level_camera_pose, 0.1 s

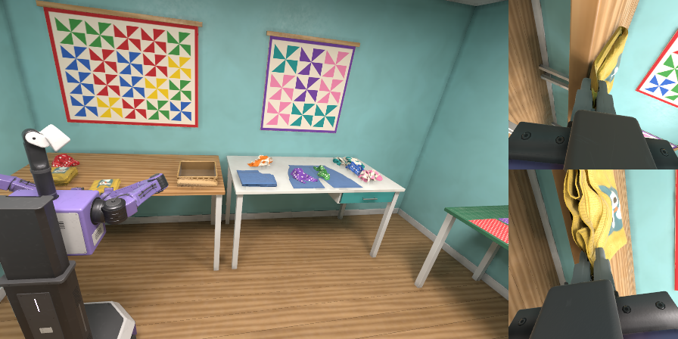R -880 865 1428, -44 31 84, -6 -95 31, 8. L -1000 865 1408, 9 30 95, -6 -95 31, 9. Base. Camera 881, 4 39 92, 100 -9 0
R280716607456531584494405531008 L250716602509530595494405531009 B500500500

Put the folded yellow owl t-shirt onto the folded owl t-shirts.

R280711608455535582493407536006 L250711603510534594493406535004
